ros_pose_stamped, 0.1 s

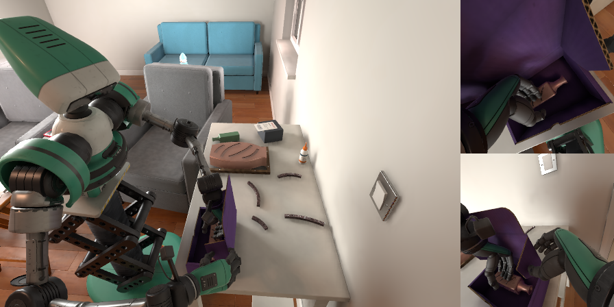R 503 -263 151, 4 82 -58, 99 6 15, 38, tips 14 20 125, 21 73 126, 4 73 125, -12 73 122, -28 75 109. L 452 -138 67, -51 -3 -86, -86 -2 51, 26, tips 15 -25 124, 21 -66 125, 4 -67 125, -13 -69 122, -27 -71 110. Base. Camera 567 -642 803, -7 79 -61, 100 7 -2
right_pose: {position: {x: 0.5034, y: -0.2628, z: 0.1514}, orientation: {x: -0.584, y: -0.668, z: -0.361, w: 0.286}}
right_gripper: {position: 0.0379}
right_thumb: {thumb_x: 0.0138, thumb_y: 0.0200, thumb_z: 0.1249}
right_index: {index_x: 0.0209, index_y: 0.0730, index_z: 0.1255}
right_middle: {middle_x: 0.0042, middle_y: 0.0728, middle_z: 0.1254}
right_ring: {ring_x: -0.0124, ring_y: 0.0731, ring_z: 0.1216}
right_little: {little_x: -0.0277, little_y: 0.0746, little_z: 0.1094}
left_pose: {position: {x: 0.4521, y: -0.1376, z: 0.0674}, orientation: {x: 0.690, y: -0.675, z: -0.178, w: 0.193}}
left_gripper: {position: 0.0263}
left_thumb: {thumb_x: 0.0153, thumb_y: -0.0255, thumb_z: 0.1240}
left_index: {index_x: 0.0212, index_y: -0.0663, index_z: 0.1252}
left_middle: {middle_x: 0.0040, middle_y: -0.0672, middle_z: 0.1247}
left_ring: {ring_x: -0.0127, ring_y: -0.0688, ring_z: 0.1218}
left_little: {little_x: -0.0273, little_y: -0.0711, little_z: 0.1095}
base: {forward: 0.0000, left: 0.0000, turn_left: 0.000}

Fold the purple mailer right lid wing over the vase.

right_pose: {position: {x: 0.5074, y: -0.2440, z: 0.1522}, orientation: {x: -0.596, y: -0.655, z: -0.369, w: 0.283}}
right_gripper: {position: 0.0390}
right_thumb: {thumb_x: 0.0155, thumb_y: 0.0198, thumb_z: 0.1247}
right_index: {index_x: 0.0209, index_y: 0.0726, index_z: 0.1255}
right_middle: {middle_x: 0.0042, middle_y: 0.0713, middle_z: 0.1254}
right_ring: {ring_x: -0.0124, ring_y: 0.0717, ring_z: 0.1215}
right_little: {little_x: -0.0276, little_y: 0.0737, little_z: 0.1094}
left_pose: {position: {x: 0.4527, y: -0.1373, z: 0.0653}, orientation: {x: 0.689, y: -0.674, z: -0.180, w: 0.196}}
left_gripper: {position: 0.0309}
left_thumb: {thumb_x: 0.0155, thumb_y: -0.0253, thumb_z: 0.1240}
left_index: {index_x: 0.0213, index_y: -0.0712, index_z: 0.1262}
left_middle: {middle_x: 0.0040, middle_y: -0.0712, middle_z: 0.1267}
left_ring: {ring_x: -0.0128, ring_y: -0.0690, ring_z: 0.1219}
left_little: {little_x: -0.0274, little_y: -0.0709, little_z: 0.1095}
base: {forward: 0.0001, left: 0.0000, turn_left: 0.000}
